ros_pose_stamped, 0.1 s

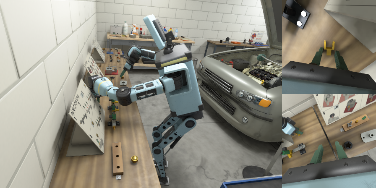R 452 -62 196, 50 1 -87, 2 -100 0, 40. L 614 165 12, 0 0 -100, 79 61 0, 39. Base. Camera 224 1304 729, 3 -89 -45, -99 -8 8
right_pose: {position: {x: 0.4517, y: -0.0625, z: 0.1963}, orientation: {x: -0.966, y: -0.009, z: -0.258, w: 0.001}}
right_gripper: {position: 0.0397}
left_pose: {position: {x: 0.6144, y: 0.1646, z: 0.0120}, orientation: {x: -0.441, y: -0.897, z: -0.001, w: 0.001}}
left_gripper: {position: 0.0385}
base: {forward: 0.0000, left: 0.0000, turn_left: 0.000}

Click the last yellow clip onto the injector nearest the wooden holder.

right_pose: {position: {x: 0.4522, y: -0.0625, z: 0.1962}, orientation: {x: -0.966, y: -0.009, z: -0.258, w: 0.001}}
left_pose: {position: {x: 0.6143, y: 0.1646, z: 0.0090}, orientation: {x: -0.437, y: -0.899, z: -0.001, w: 0.001}}
left_gripper: {position: 0.0000}
base: {forward: 0.0001, left: 0.0000, turn_left: 0.000}
